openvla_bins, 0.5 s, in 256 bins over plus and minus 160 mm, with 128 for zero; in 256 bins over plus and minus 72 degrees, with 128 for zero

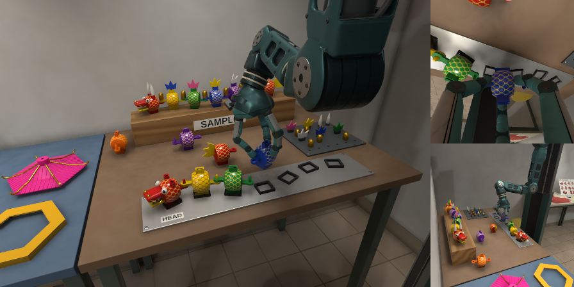R 121 14 616, 28 92 27, 95 -30 1, 43, tips 0 -30 152, 28 16 153, -25 14 152. Base. Camera 1187, -5 -88 -47

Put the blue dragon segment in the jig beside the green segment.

125 149 109 124 156 148 49 128 128 128 128 127 128 128 129 129 128 128 128
